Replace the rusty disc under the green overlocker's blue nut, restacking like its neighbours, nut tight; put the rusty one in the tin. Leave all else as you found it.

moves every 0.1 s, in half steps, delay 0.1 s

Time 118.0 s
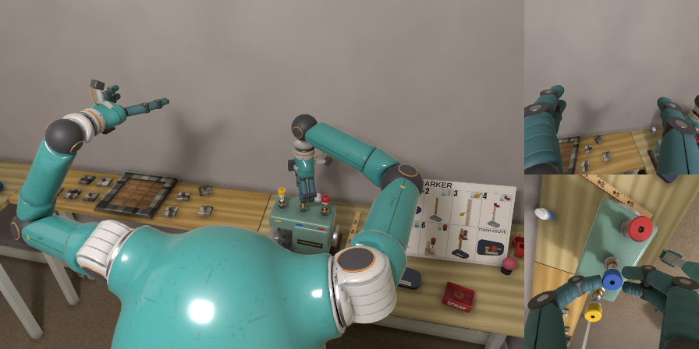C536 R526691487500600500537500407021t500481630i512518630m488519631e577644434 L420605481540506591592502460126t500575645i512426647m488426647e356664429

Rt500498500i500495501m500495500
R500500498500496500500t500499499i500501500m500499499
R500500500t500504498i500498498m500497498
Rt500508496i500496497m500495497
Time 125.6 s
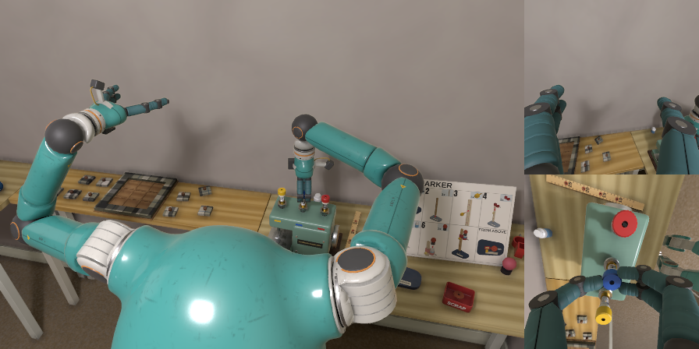C536 R526691486500600500472500404017t500481629i512515630m488516630e578643433 L420604481540506591592502460126t500575645i512426647m488426647e356664429

R500500502500612500500t500509495m500492496
R500500500500614498500
R502500500502612498500e500498500
R502500500502612500500
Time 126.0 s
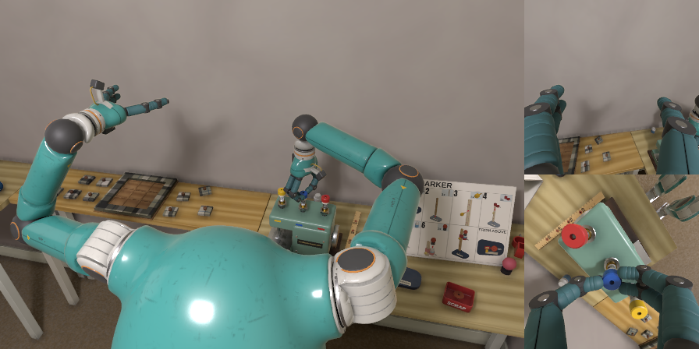C536 R526691486500600500410500456017t500481629i512515630m488516630e578644433 L420604481540506591592502460126t500575645i512426647m488426647e356664429

R502500500502612500500
R502500500500614498500
R502500500500614498500e498498500
R502500500500614500500
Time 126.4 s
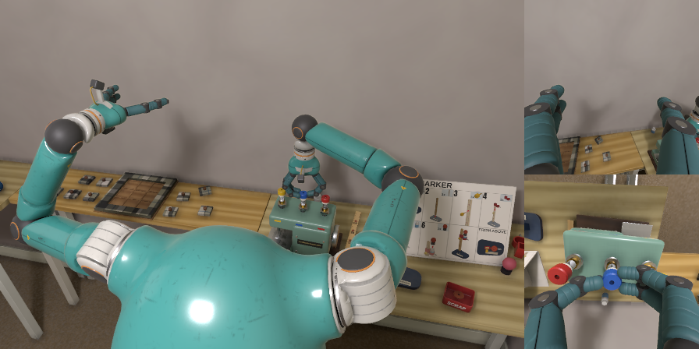C536 R526691486500600500407500537017t500482629i512515630m488516630e578644433 L420604481540506591592502460126t500575645i512426647m488426647e356664429

R502500500502612500500
R502500500502612498500
R500500500500612498500e500500500
R500500498500612500500
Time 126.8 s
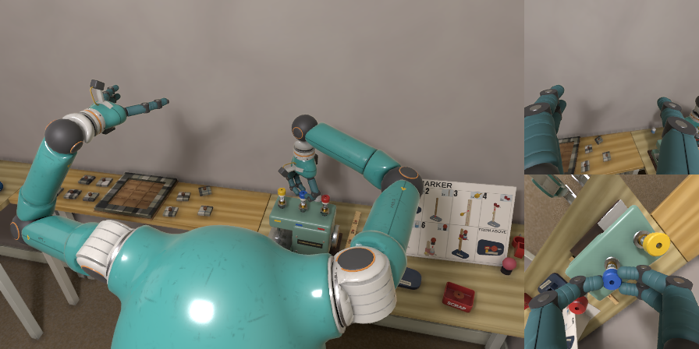C536 R526691486500600501464499593017t500482629i512515631m488516630e577645433 L420605481540506591592502460126t500575645i512426647m488426647e356664429

R500500498500612500500
R500500498500614500500
R500500498500612500500e500500500
R500500498500612498500
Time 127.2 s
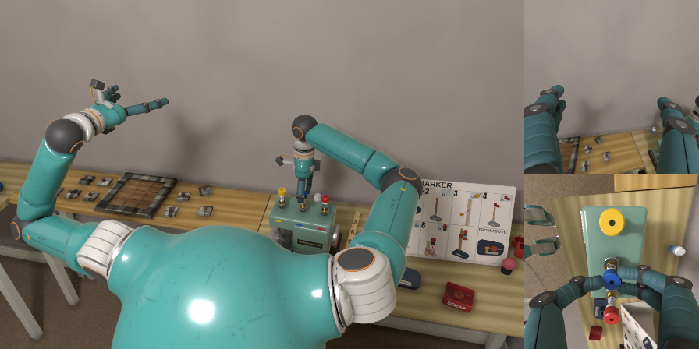C536 R526691486499600501554500584017t500482629i512515631m488516630e577646433 L420604481540506591592502460126t500575645i512426647m488426647e356664429

R500500498500612498500
R500500498500612500500
R500500500500612500500
R498500500500612500500t500506497i500493497m500494497e500502500
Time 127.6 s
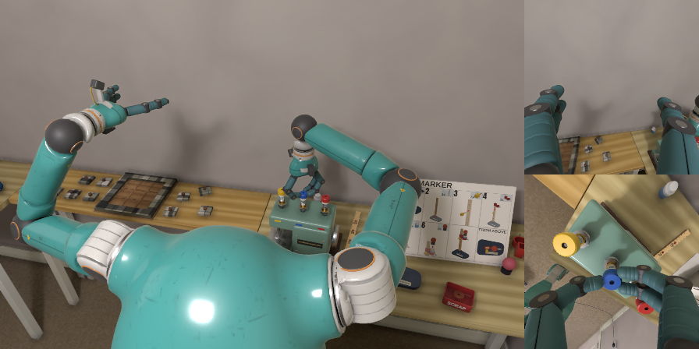C536 R526691487500600500599500516017t500482629i512515631m488516630e577647434 L420604481540506591592502460126t500575645i512426647m488426647e356664429

R498500500502612500500t500502499i500498499m500498499
R498500500502606500500t500499500i500501500m500501500
R498500500500570500500t500498500i500502500m500502500
Rt500497500i500504500m500503500e496518499
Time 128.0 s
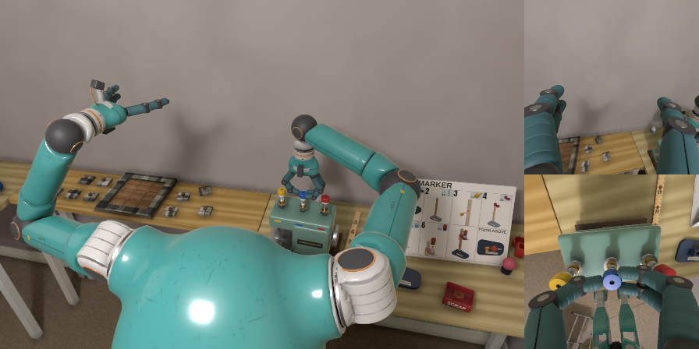C536 R526691487500600500586500449020t500480629i512516631m488517631e577648434 L420604481540506591592502460126t500575645i512426647m488426647e356664429

R500500498500490500500t500496500i500505500m500504500
R500500498500462500500
R500498500500430500500i500504500m500503500
R500500500500404500500i500502500e506478499
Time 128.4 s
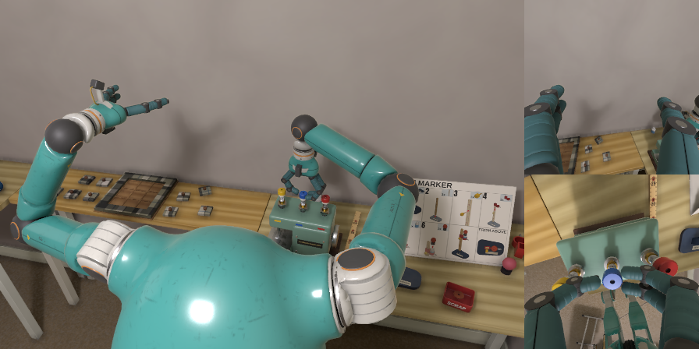C536 R526691486500600500593500464027t500477629i512521631m488521631e576650434 L420604481540506591592502460126t500575645i512426647m488426647e356664429

R500500500500392500500
R502500500498392500500e506482499
R502502498498392500500
R500498500498390502500
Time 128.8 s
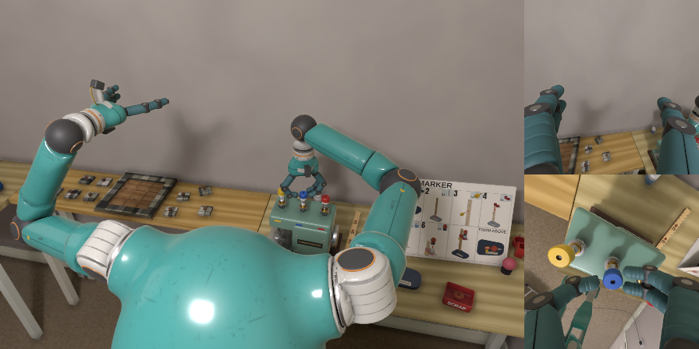C536 R526691486500600500587500549029t500476629i512522631m488522631e577646434 L420605481540506591592502460126t500575645i512426647m488426647e356664429

R500498500498390502500
R500500500500390500500
R502500500500390500500
R502500500498390500500e502492500
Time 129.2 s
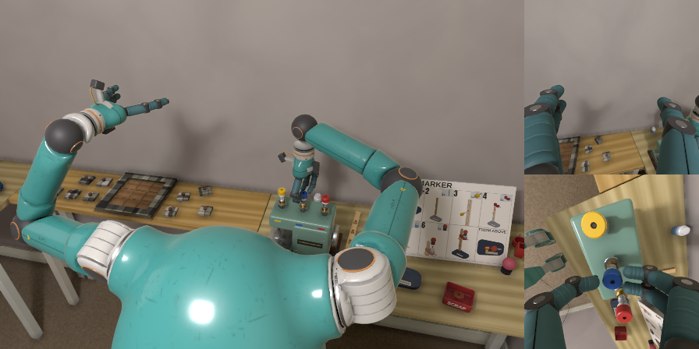C536 R526691486500600500523500597029t500476629i512522631m488522631e577646434 L420604481540506591592502460126t500575645i512426647m488426647e356664429

R502500500498390500500
R500500500500390500500
R500500500500392502500
R502500502498392500500
